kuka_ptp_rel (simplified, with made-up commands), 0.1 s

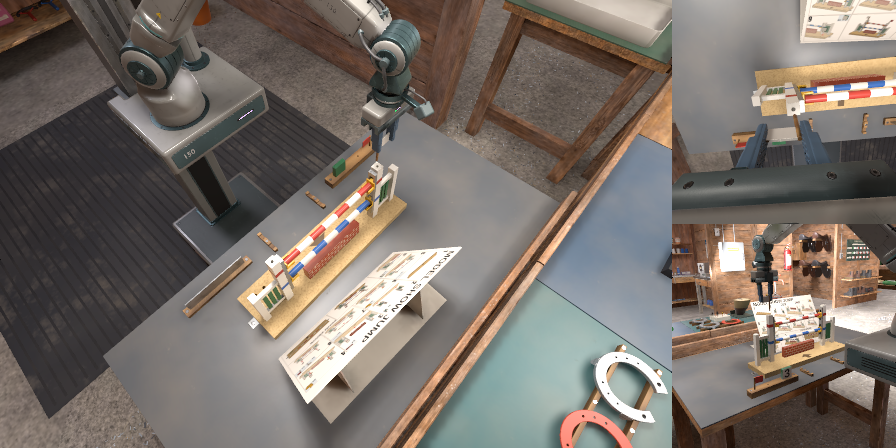R joints -33 38 -16 81 11 62 16, 616 222 1084, 0 -1 -100, -1 -100 1, 38. Torso joints 610. Base. Camera 933 -243 1686, -36 34 -87, 73 69 -3

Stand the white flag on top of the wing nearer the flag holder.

PTP_REL {A1 0.10, A2 0.03, A3 0.10, A4 0.13, A5 0.00, A6 -0.14, A7 -0.29}
GRIP(27.7)
